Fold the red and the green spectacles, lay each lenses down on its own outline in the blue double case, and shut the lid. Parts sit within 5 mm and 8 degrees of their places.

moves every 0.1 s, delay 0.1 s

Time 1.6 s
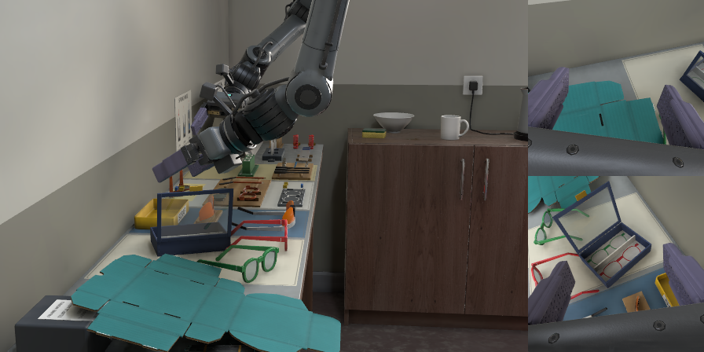C512 R468570696468551420406495534094e528501808 L460568573422552535546509588094e534460540

hold
B498502506
B494508521
B488515538
B484519551
B483520556
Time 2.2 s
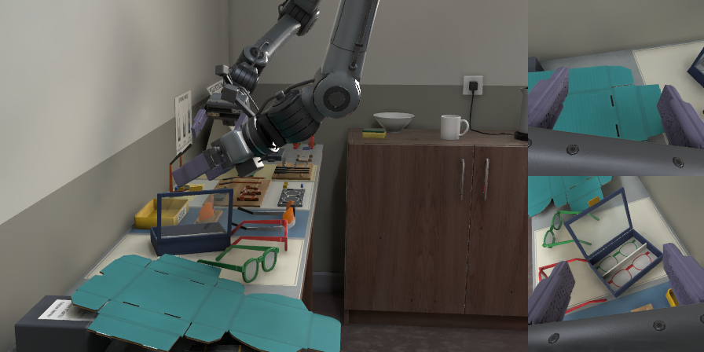C512 R470570684475551418404495527094e523501802 L472568561420552529539509592094e545459535

B484519551
B488514538
B494507520
hold
hold
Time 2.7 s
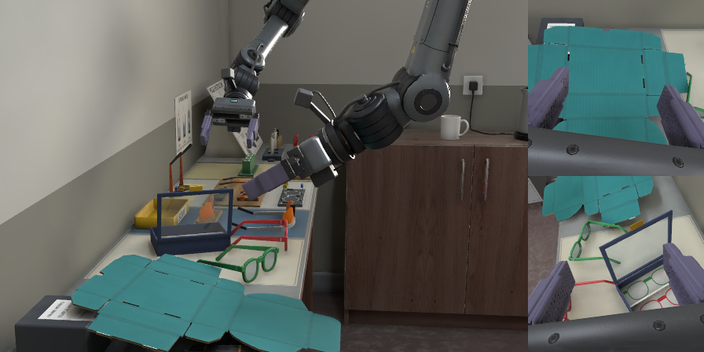C512 R478570663487551415401495513094e511501787 L497568542416552517526509596094e576459526

hold
hold
hold
R502497501499501496460 L505507521500499498468
R505495501499502492460 L511514541500497496500
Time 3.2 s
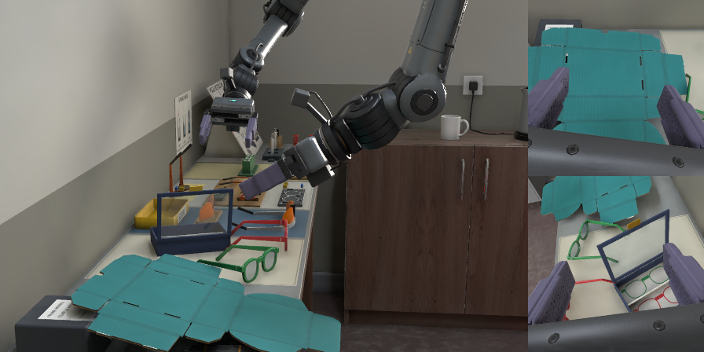C512 R477570664486551415401496513094e511501787 L496568544417552517526510596094e575460527

R507494503499502491460 L514517550501497495500
R507493502499502491460 L514516548501497494500
R506493501499502491460 L513516548500497494500
R506494502499502491460 L513516549500497495500
R506494503499503491465 L513516549501497495500
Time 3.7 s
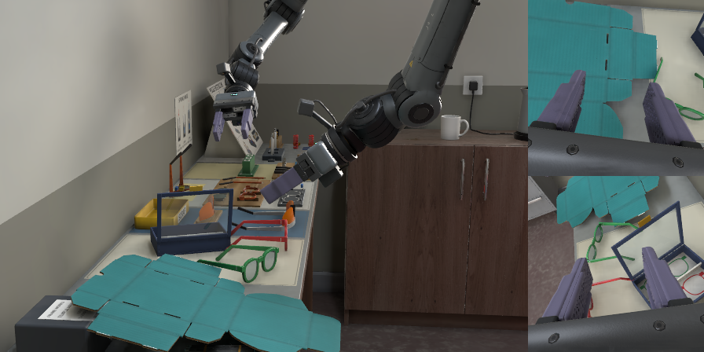C512 R480566665492551415402513517053e512499789 L503577570421560513521507598062e580469529

R507494503499503491500 L513516548501497494500
R507494503500502491500 L513516548500497495500
R506494503500502491500 L513516548500497495500
R506494504500502491500 L514516548501497494500
R507494504500502491500 L513516547501497494500
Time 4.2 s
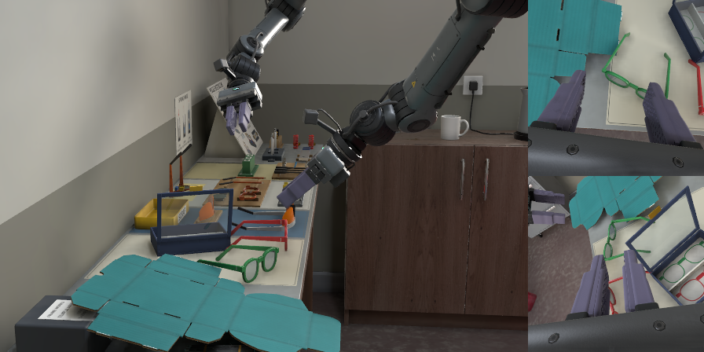C512 R484563667497552414407530522019e512497791 L510586597427568509515504599062e589488540

R507493504500502491500 L514516547500497495500
R506494505500503491500 L514516548500497495500
R507494505500503491500 L514516548501497495500
R508494505501502491500 L513516548501496495500
R507494505501502491500 L513516548500496494500
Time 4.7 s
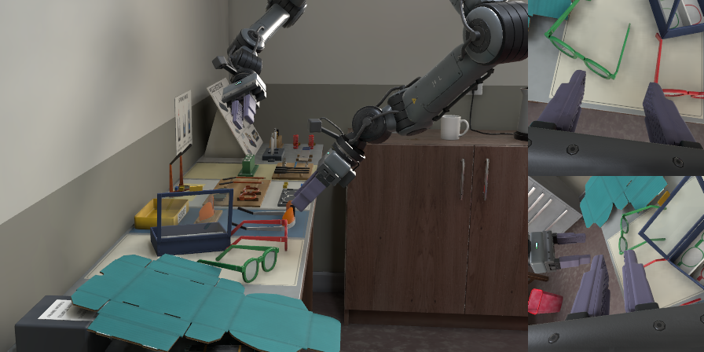C512 R488559670501552415415545526019e513495794 L517595623434575505510501600062e596507559

R506494506501502491500 L513516548500497494500
R507494506501502491500 L512517545500497495500
R507494507502503491500 L510521540500497495500
R507495507502503491500 L501531527501497495500
R506495506502502492500 L492537513501497495500
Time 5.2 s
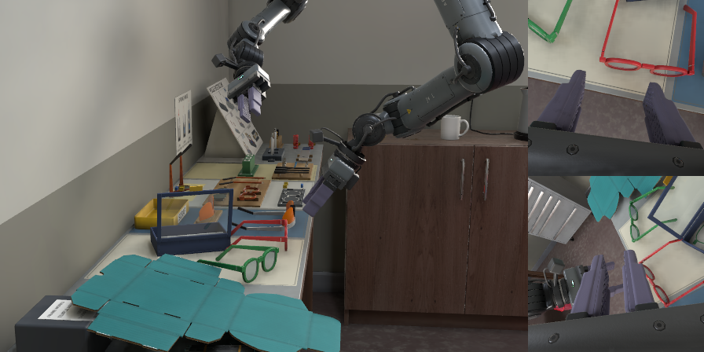C512 R492556673507554416425558532019e514492796 L523606648441581502503500600062e599520584

R503497503501501495500 L492525502
R501499501
L502501499500500499500
hold
L499500500
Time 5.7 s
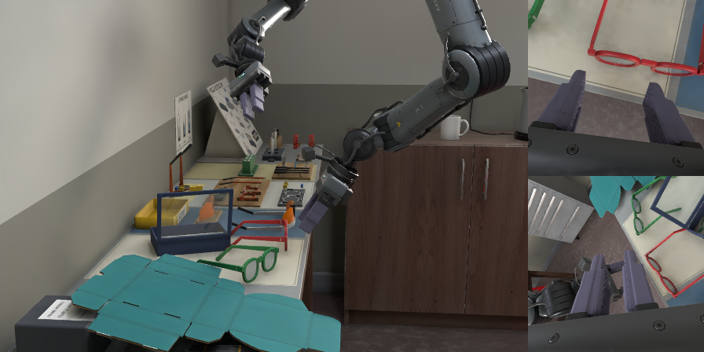C512 R493555674509555417429562534019e514490797 L521614649444583501501500600062e595524590

hold
hold
L499512499
L497523500
L492523501501501499500
L489519501
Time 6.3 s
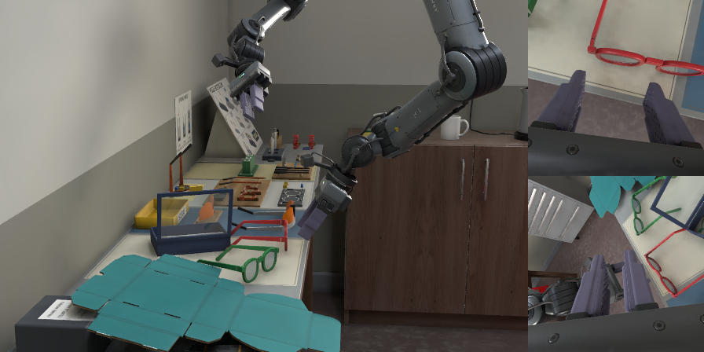C512 R493555674509555417429562534019e514490797 L520620649444583501501500600062e594525592

L488513499500500500500
L488507500
L490502501
L492500500500500500489
L495500500
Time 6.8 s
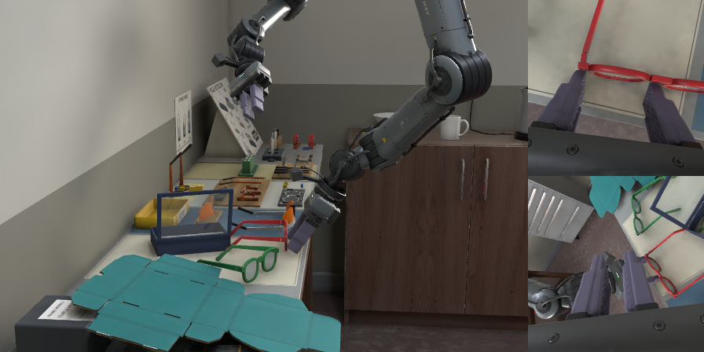C512 R493555674509555417429562534019e514490797 L515626649445583502501499600062e588527594

hold
hold
hold
hold
hold
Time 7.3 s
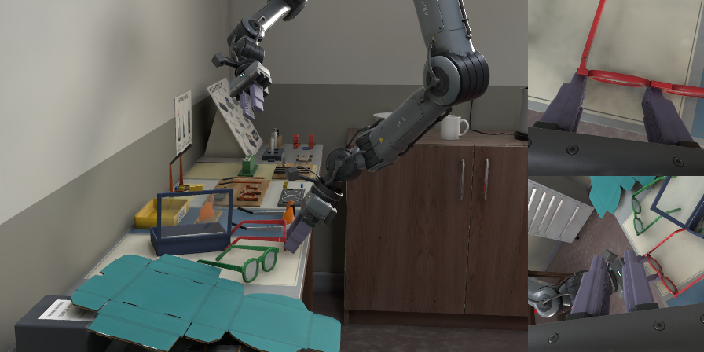C512 R493555674509555417429562534019e514490797 L513626649445583502501499600055e588528595

hold
L500500500500500500494
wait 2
R502498503501501497500 L514492499501503502500
R505497506502502495500 L526484498503506505500
R507497506502502494500 L521480498504508507500
R506497507503502494500 L505478501505510509500
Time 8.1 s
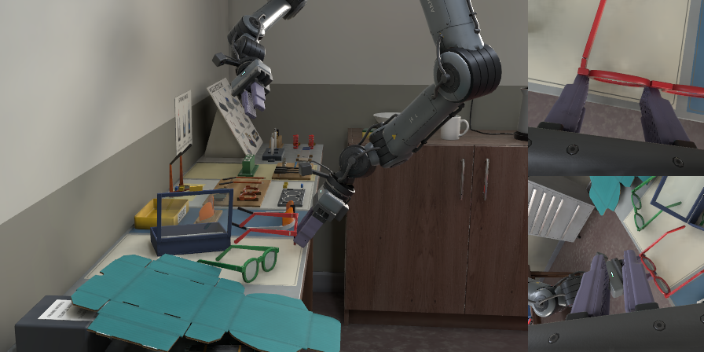C512 R494554676510556418432564536019e515489798 L518622649442582506506497600055e592525590

R504496507503502494500 L490476505506512510500
R505497507502502493500 L484474506507513510500
R505497507502502493500 L479473505507513511500
R505496507503502494500 L476472503507514512500
R506496507503502494500 L476471503507514512500
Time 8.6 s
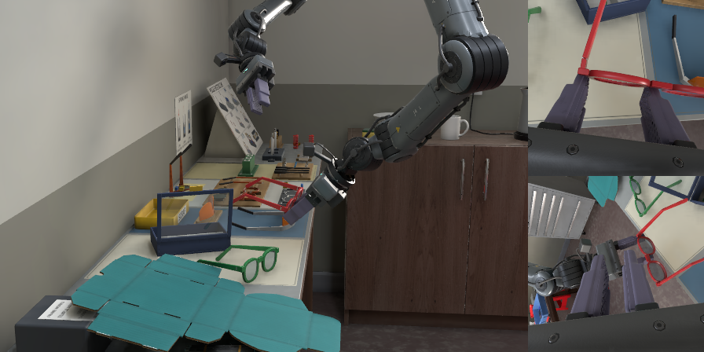C512 R497552680514559420443571542019e515486800 L513607651431566530532490594055e590520575

R506497506502502494500 L476471502507514511500
R506497507502502494500 L476471502507514511500
R506497507503502494500 L475470502507513511500
R506497507503502494500 L476470502507513511500
R505497507503502494500 L476470502507514511500
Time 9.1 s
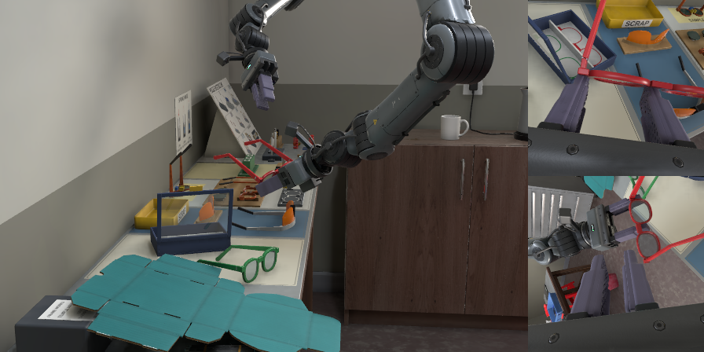C512 R500551684517561423453574548019e516483803 L500591652431546556557488581055e579515561

R505496507502502494500 L476470501507514511500
R505496506502502494500 L478472501506512511500
R504498504 L487483501504508507500
hold
hold
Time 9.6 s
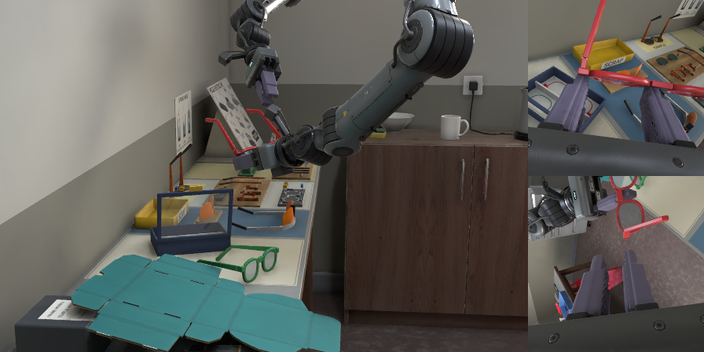C512 R503549687520562424461576552019e517480804 L490578653438528573574492567055e569511554

hold
hold
hold
R508515486
R513527471
R505525465
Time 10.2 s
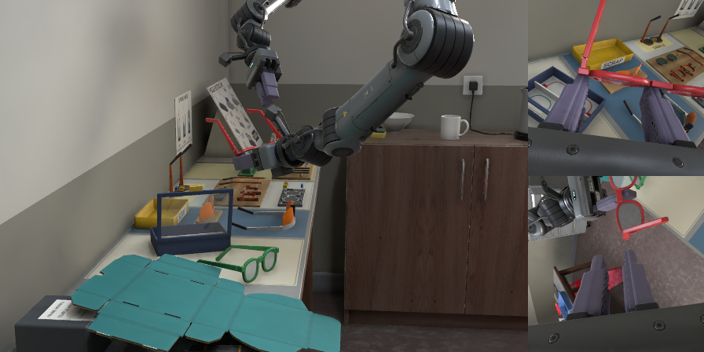C512 R504552685520562424461576552019e517483803 L490578653437528573574492567055e569511554

R490517468
R484512472
R488511474
R495512478
R501512483
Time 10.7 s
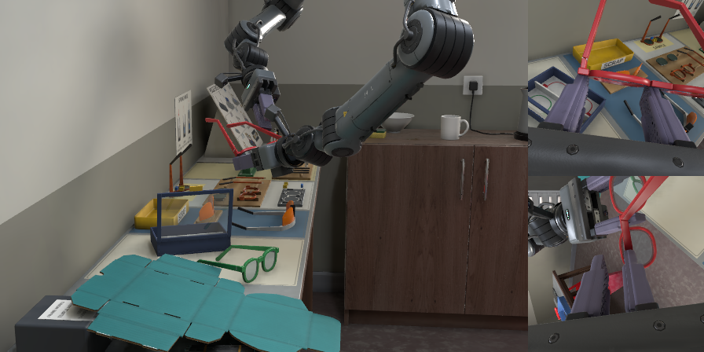C512 R501561668521562424461576552019e510498789 L490579653437528573574492567055e569511554

R503509489
R501503495
R492489502
R483476505
R478477499
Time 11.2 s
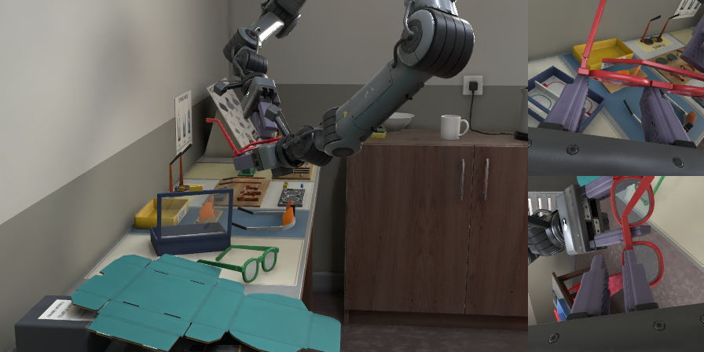C512 R501563663520562424461576552019e508501785 L490579653437528573574492567055e569511554

R478485490
R478489484e481498486
R477490483
R469492478
R461497471
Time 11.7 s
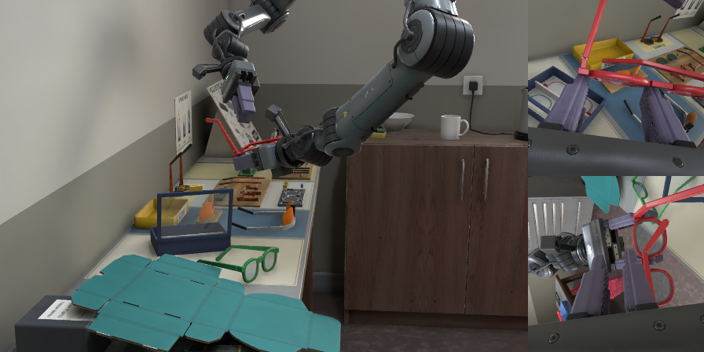C512 R488554658520562424461576552019e500499779 L490579653437528573574492567055e569511554

R459505468
R463513472
R476515488
R492512506
R515506523
